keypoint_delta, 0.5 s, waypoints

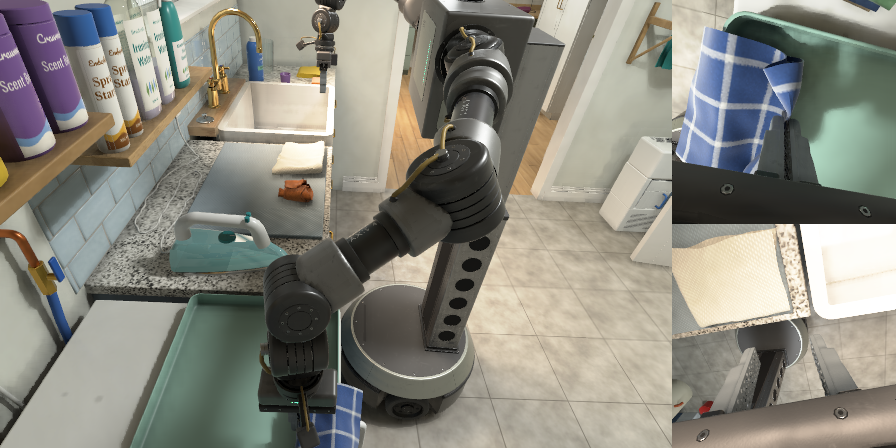R -23 453 1378, -1 99 -17, 1 17 99, 50. L -28 640 309, 0 100 1, -100 0 1, 3. Base. Camera 681, 3 61 80, 100 -5 0

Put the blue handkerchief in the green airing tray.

R499501501 L420522500525501500516498501 B500500501
